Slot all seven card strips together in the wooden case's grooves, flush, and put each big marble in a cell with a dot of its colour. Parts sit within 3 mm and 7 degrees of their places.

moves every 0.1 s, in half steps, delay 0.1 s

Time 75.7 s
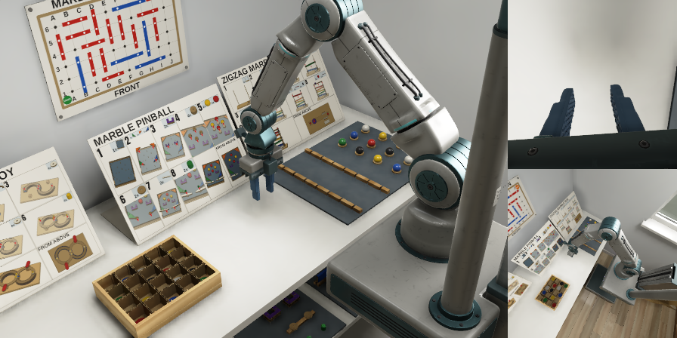C534 R498726554501600500575499566038e535593522

R578500572
R579502571
R579502571
R578502572
R578502572500500500500
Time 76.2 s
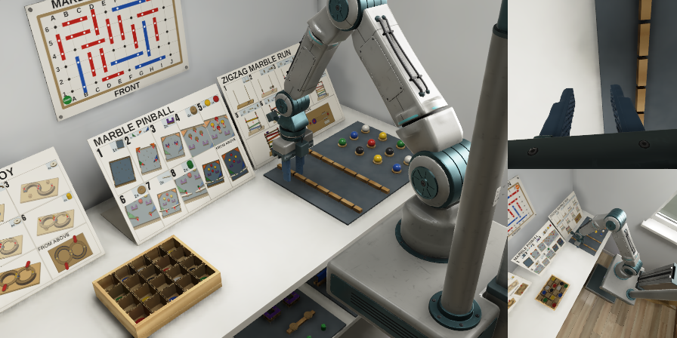C534 R520726573500600501575499566038e549594533

R579502571
R579500571e561514539
R577500570e560518536
R578502572500500500500e555520533
R576502571
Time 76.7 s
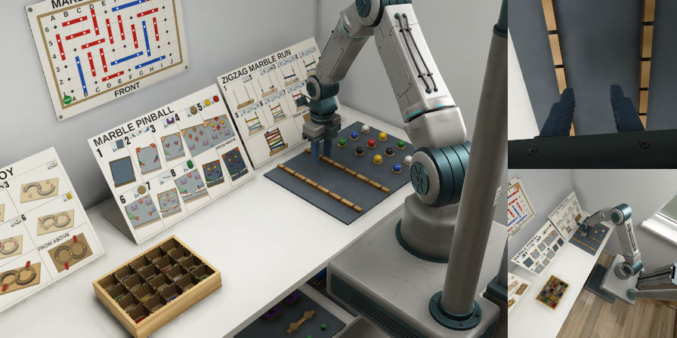C534 R541726593500600500575500566038e565599543

R577502570
R579502571
R578502572
R578504572
R568510562
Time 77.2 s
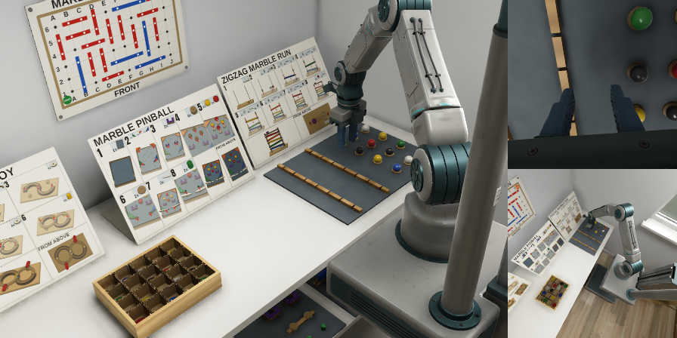C534 R563727612500600500575500566038e578607551

R552518545
R530516527
R513508513
hold
hold
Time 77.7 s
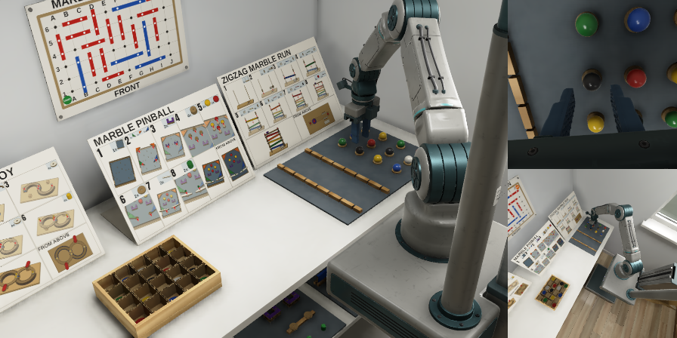C534 R570730619500600500575500566038e582612555

hold
R500518500
R501536498
R501542498
R499538497
R498530499
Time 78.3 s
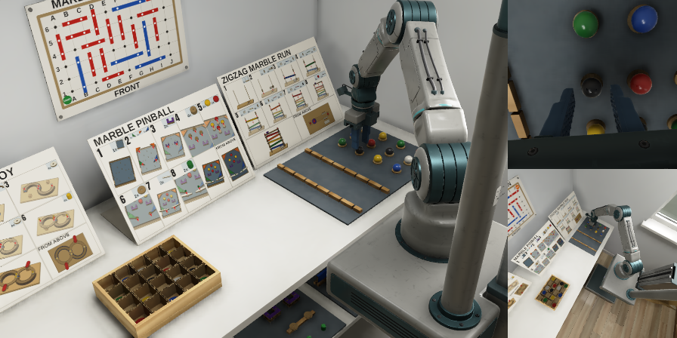C534 R571737619500600500575500566038e582617557

R500520500
R500508500
R500502500
hold
R500500500500500500462
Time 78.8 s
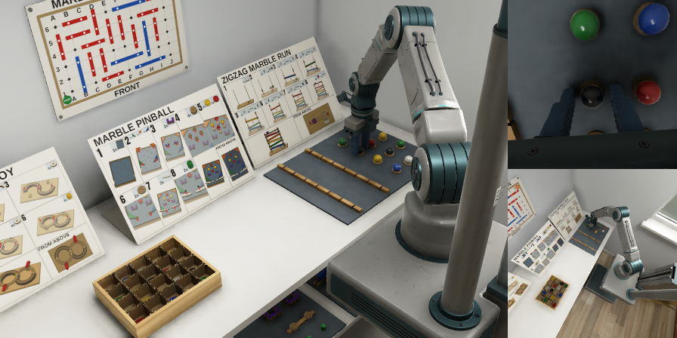C534 R570741619500600500575500566038e582619558

hold
hold
hold
R500494500
R500470500
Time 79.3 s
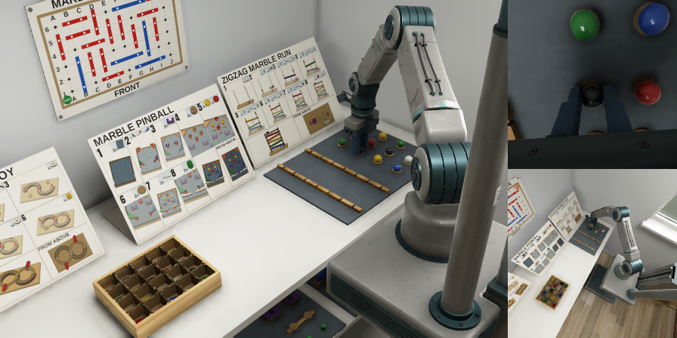C534 R571741619501600500575500566023e582619558

R496442495
R475426476
R453430453
R437454434
R429480425
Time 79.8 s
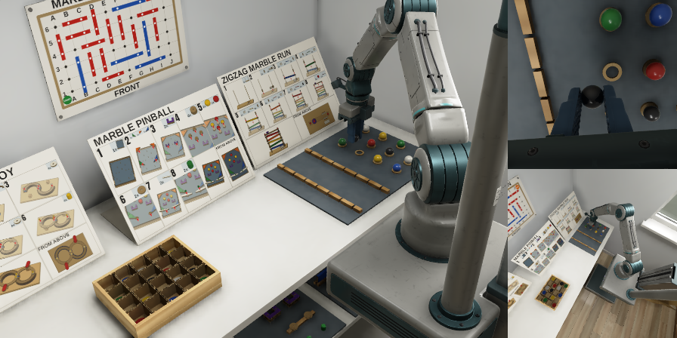C534 R562725610500600501575499566023e577604549

R425496422
R424500421
R423500419
R423500419
R423500419
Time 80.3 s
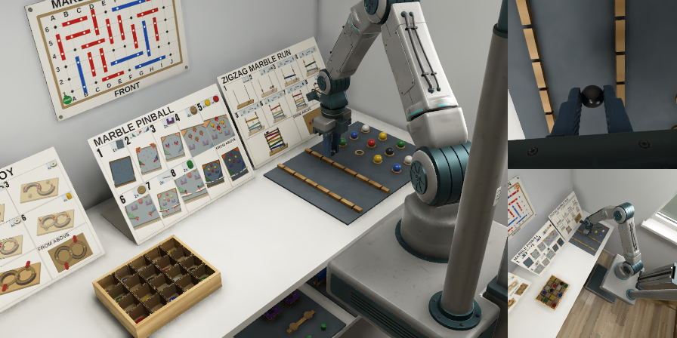C534 R541724588500600500575499566023e563595540

R422502420
R422502420
R425500420
R425500420
R423500419
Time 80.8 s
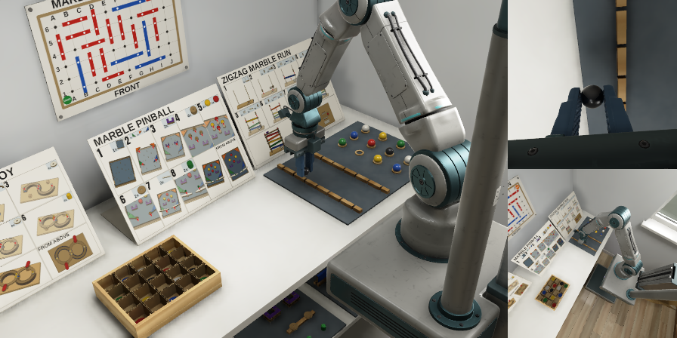C534 R519725566500600500575500566023e548591530

R422500420
R424502421
R424502421
R423500419
R423500419
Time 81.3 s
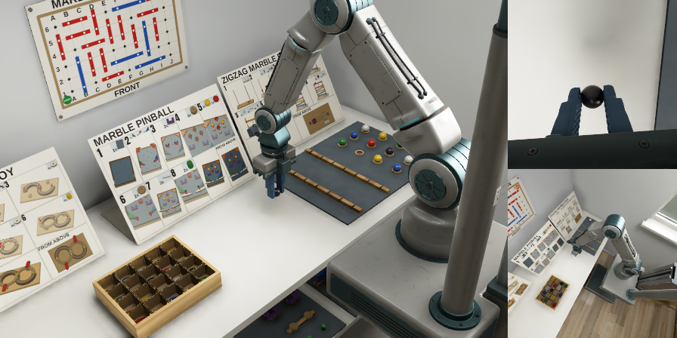C534 R498725544500600501575500566023e534590517

R425500420497500501500
R424502421
R424500421
R422500420
R425500420
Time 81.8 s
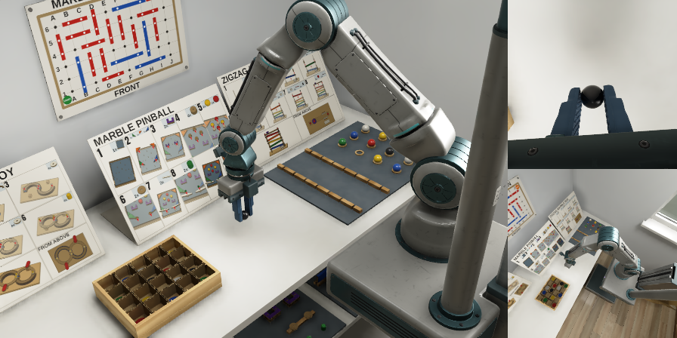C534 R477725523500600500575500566023e521593504

R425502420e461518453
R424500421e461522456
R424502421e461524453
R425504422e462528454
R440512436e466530463
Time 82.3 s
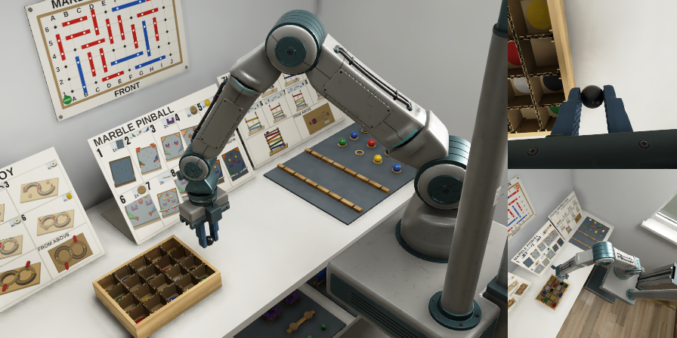C534 R456726501500600500575500566023e510599491

R457514455e472528474
R478510478500500500500e484516488
R492504493
hold
hold
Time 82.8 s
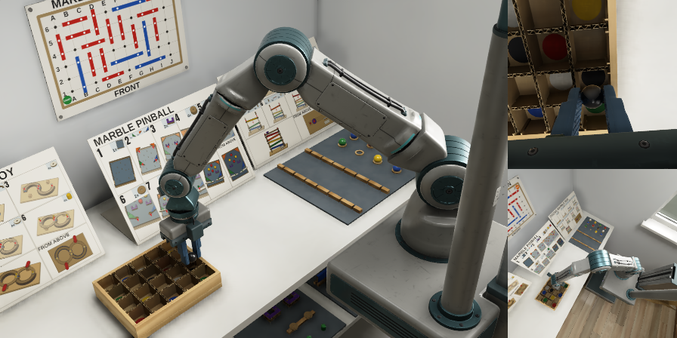C534 R450728495500600500575500566023e507603487

hold
hold
R502510501
R502522501
R500518500
R500506500500500500510
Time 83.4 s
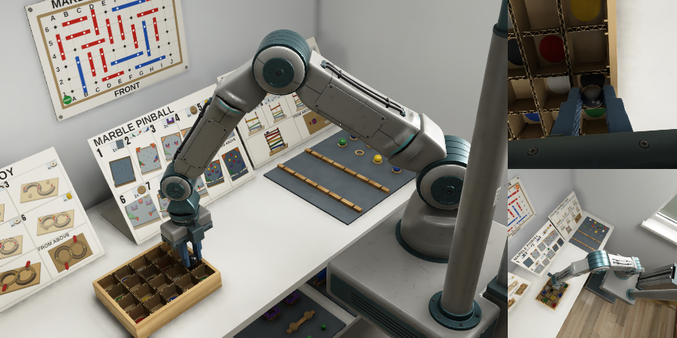C534 R450731495500600500575500566023e505604487

R500500500500500500508
R503496502
R512480512
R526464523500500500507
R551470543
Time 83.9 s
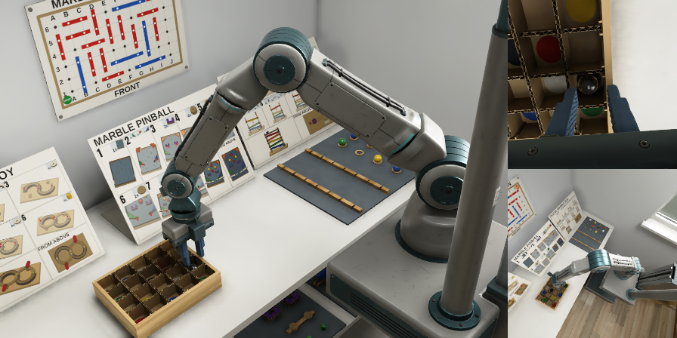C534 R453727497500600500575500566039e508601489

R572484559
R580494569
R580498569
R581502567
R583502568
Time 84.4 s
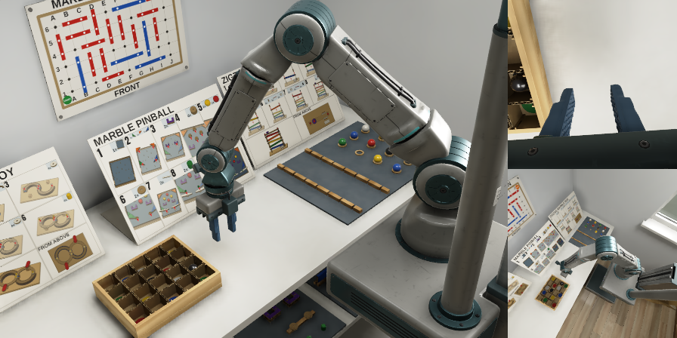C534 R474725515500600500575500566038e519593500

R582500570
R582500570
R581502567
R581502567
R581502567
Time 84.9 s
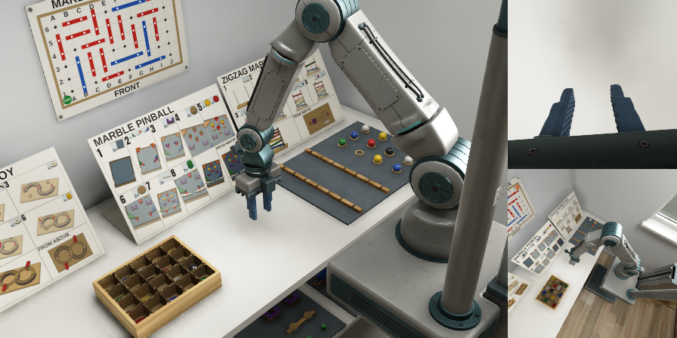C534 R496726534500600499575500566038e531589512

R580500569
R582500570
R582500570
R583502568502500501500
R581502567
